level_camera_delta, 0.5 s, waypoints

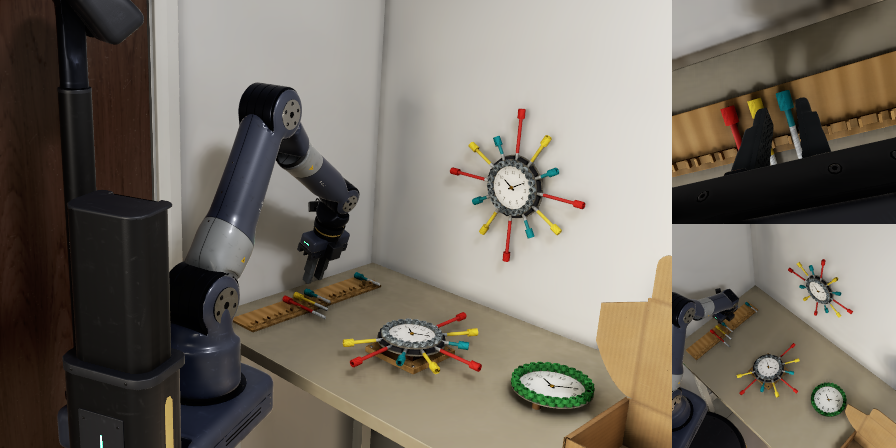R -23 747 1867, -23 95 23, 72 0 69, 25. Camera 1607, 1 31 95, 100 -4 0

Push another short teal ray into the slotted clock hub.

R490539510
